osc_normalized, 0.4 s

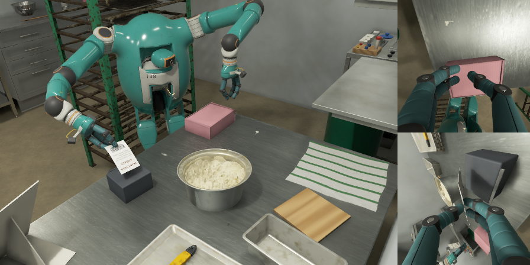R 686 -274 171, 45 70 -56, -55 -28 -79, 0, tips 0 -6 145, 12 6 147, -12 10 146. L 461 249 168, 1 0 -100, 42 -91 1, 13, tips 0 16 145, 12 -15 147, -12 -15 146. Base. Camera 1676 -237 790, -82 23 -53, 29 96 -4

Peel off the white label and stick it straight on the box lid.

[-0.060, 0.092, 0.008, 0.001, 0.008, 0.000, 1.00, 0.000, 0.000, 0.000, 0.000, 0.000, 0.000, 0.000, 0.000, 0.000, 0.000, 0.000, 0.000, 0.000, 0.000, 0.000, 0.79, 0.000, 0.000, 0.000, 0.000, 0.000, 0.000, 0.000, 0.000, 0.000, 0.000, 0.000, 0.000]
